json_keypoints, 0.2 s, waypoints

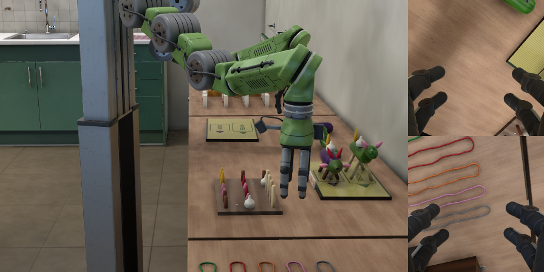R 548 -602 203, 0 0 -100, 0 100 0, 80, tips 18 -52 147, 18 44 147, -18 44 147, -18 -44 147. L 477 197 168, -1 0 -100, 73 -68 -1, 81, tips 18 51 147, 18 -46 147, -18 -46 147, -18 46 147. Base. Camera 625 -1796 646, -22 94 -27, 97 23 0
{"right": {"points": [548.3, -601.9, 322.7, 548.2, -651.7, 202.6, 548.2, -551.8, 202.7], "thumb": [18.4, -51.5, 147.0], "index": [18.4, 44.4, 147.0], "middle": [-18.4, 44.4, 147.0], "ring": [-18.4, -44.4, 147.0]}, "left": {"points": [478.4, 196.9, 288.3, 514.0, 162.0, 168.0, 440.1, 231.1, 168.6], "thumb": [18.4, 51.4, 147.0], "index": [18.4, -45.7, 146.9], "middle": [-18.4, -45.7, 146.9], "ring": [-18.4, 45.7, 146.9]}, "base": [0.0, 0.0, 0.000]}

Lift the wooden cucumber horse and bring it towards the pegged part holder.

{"right": {"points": [549.0, -601.7, 322.5, 548.7, -642.6, 202.5, 548.7, -560.3, 202.6], "thumb": [18.4, -42.5, 147.0], "index": [18.4, 33.4, 147.0], "middle": [-18.4, 33.4, 147.0], "ring": [-18.4, -33.4, 147.0]}, "left": {"points": [515.4, 206.0, 274.7, 557.0, 186.2, 155.1, 475.7, 226.0, 154.4], "thumb": [18.4, 42.4, 147.0], "index": [18.4, -43.6, 146.9], "middle": [-18.4, -43.6, 146.9], "ring": [-18.4, 43.6, 146.9]}}
